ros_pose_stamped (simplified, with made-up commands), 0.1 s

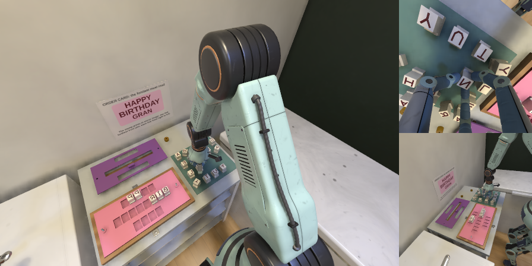R 384 -71 865, 0 0 -100, 0 100 0, 24, tips 0 -19 146, 18 10 145, -17 9 146. Base. Camera 37 165 1544, 56 -39 -73, -57 -82 0
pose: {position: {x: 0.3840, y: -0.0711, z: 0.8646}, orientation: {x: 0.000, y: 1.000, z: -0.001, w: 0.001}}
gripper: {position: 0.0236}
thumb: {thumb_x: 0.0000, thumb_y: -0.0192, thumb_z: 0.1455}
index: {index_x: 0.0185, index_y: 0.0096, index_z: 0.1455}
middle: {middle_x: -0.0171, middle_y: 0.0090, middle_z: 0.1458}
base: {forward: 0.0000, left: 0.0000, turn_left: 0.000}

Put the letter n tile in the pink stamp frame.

pose: {position: {x: 0.3817, y: -0.0628, z: 0.8984}, orientation: {x: 0.000, y: 1.000, z: -0.001, w: 0.001}}
gripper: {position: 0.0089}
thumb: {thumb_x: 0.0000, thumb_y: -0.0143, thumb_z: 0.1434}
index: {index_x: 0.0096, index_y: 0.0054, index_z: 0.1416}
middle: {middle_x: -0.0082, middle_y: 0.0050, middle_z: 0.1418}
